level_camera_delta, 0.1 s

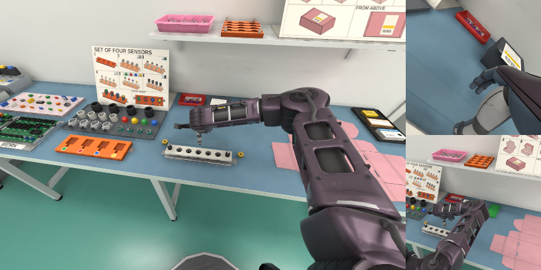R -7 482 457, 0 100 -1, 15 1 99, 58, tips 13 4 104, 20 75 105, 6 74 105, -8 33 55, -18 33 50. Base. Head -12 46. Camera 524, 0 72 69, 100 0 0

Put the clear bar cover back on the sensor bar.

R500500500500500500501t500499500i500500500m500500500r500500500l500500499 B500500500
